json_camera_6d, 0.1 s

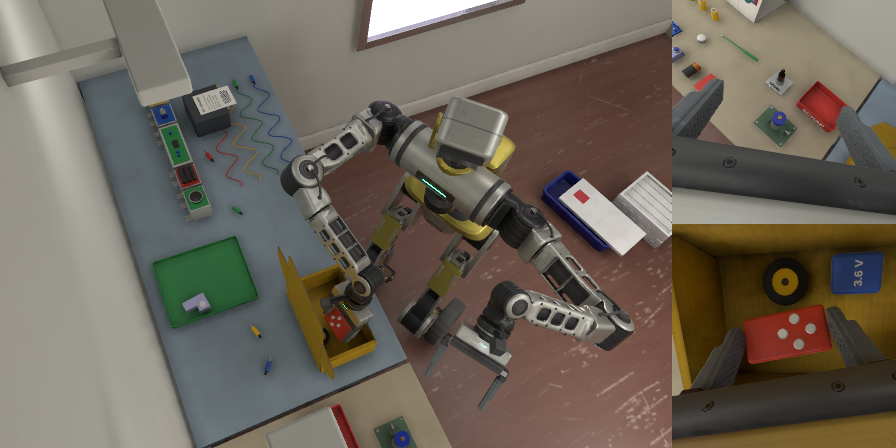R 4 257 1585, -34 60 72, -56 -75 36, 79. L 242 328 1242, -48 86 17, -84 -51 21, 110. Base. Camera 1575, 6 -47 -88
{"right": {"position": [0.004, 0.257, 1.585], "rotation": [-0.758, 0.282, -0.588, -0.558, -0.747, 0.361], "gripper": 0.079}, "left": {"position": [0.242, 0.328, 1.242], "rotation": [-0.273, 0.043, -0.961, -0.835, -0.506, 0.215], "gripper": 0.110}, "base": [0.000, 0.000, 0.000]}

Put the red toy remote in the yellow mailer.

{"right": {"position": [-0.001, 0.269, 1.602], "rotation": [-0.757, 0.281, -0.589, -0.559, -0.745, 0.363], "gripper": 0.076}, "left": {"position": [0.242, 0.328, 1.242], "rotation": [-0.273, 0.043, -0.961, -0.835, -0.506, 0.215], "gripper": 0.110}, "base": [0.000, 0.000, 0.000]}
